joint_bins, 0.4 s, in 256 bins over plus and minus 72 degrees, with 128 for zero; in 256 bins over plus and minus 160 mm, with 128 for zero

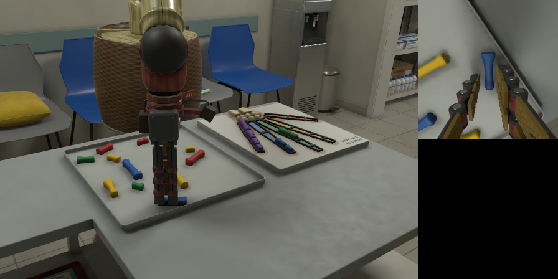R joints 43 61 16 45 0 57 97, 622 -542 856, 0 0 -100, 64 -77 0, 24. Torso joints 278. Base. Camera 1137 -1062 1289, -57 72 -40, 78 63 2

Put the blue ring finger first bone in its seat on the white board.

128 128 128 128 128 127 128 47 128 128 128 128
